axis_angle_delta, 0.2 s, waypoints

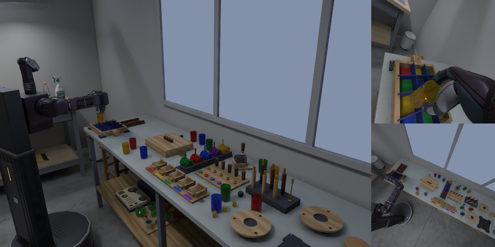R 571 51 160, 0 1 -100, 91 42 0, 40, tips 12 13 104, 21 66 105, 6 65 105, -8 36 47, -18 35 43. Base. Camera -758 -1655 732, 79 53 -31, 55 -83 -2

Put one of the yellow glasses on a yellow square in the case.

position: 0.0 0.0 -0.3; gripper: 2.6; thumb: 0.1 1.5 -0.3; index: -0.2 -0.8 -0.1; middle: 0.0 -0.7 -0.2; ring: 0.0 -0.1 0.0; little: 0.0 0.0 0.0
base: 0.0 0.0 0.0
